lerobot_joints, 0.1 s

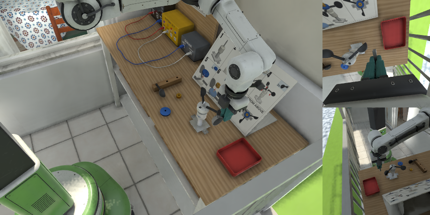R joints 21 92 109 89 -93 -71 92, 534 -453 191, -1 0 -100, -35 -94 0, 8. Torso joints 518. Base. Camera 8 -614 842, 47 42 -77, 67 -74 0
{"j1.pos": 21.3, "j2.pos": 92.1, "j3.pos": 109.1, "j4.pos": 88.5, "j5.pos": -93.2, "j6.pos": -71.1, "j7.pos": 91.6, "grip.pos": 8, "t1.pos": 517.6, "forward.pos": 0.0, "left.pos": 0.0, "turn_left.pos": 0.0}

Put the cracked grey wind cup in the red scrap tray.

{"j1.pos": 29.4, "j2.pos": 89.0, "j3.pos": 109.4, "j4.pos": 74.2, "j5.pos": -94.4, "j6.pos": -70.8, "j7.pos": 97.4, "grip.pos": 1, "t1.pos": 517.1, "forward.pos": 0.1, "left.pos": -0.1, "turn_left.pos": 0.0}
